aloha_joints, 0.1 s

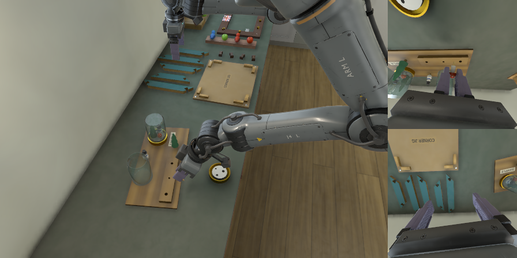R joints -23 4 -3 123 13 -100 -8, 298 -255 1046, 0 0 -100, 0 100 0, 94. L joints -46 12 -13 112 13 -37 -3, 218 233 924, 47 2 -88, 14 99 10, 17. Torso joints 703. Base. Camera 83 683 1657, 12 -65 -75, -99 -14 -4
[-0.805, 0.206, -0.226, 1.946, 0.229, -0.646, -0.050, 0.18, -0.395, 0.070, -0.060, 2.147, 0.234, -1.753, -0.148, 1.00, 0.703, 0.000, 0.000, 0.000]

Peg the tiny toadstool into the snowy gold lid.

[-0.893, 0.260, -0.255, 1.923, 0.165, -0.406, -0.041, 0.16, -0.395, 0.071, -0.060, 2.147, 0.234, -1.752, -0.147, 1.00, 0.703, 0.000, 0.000, 0.000]
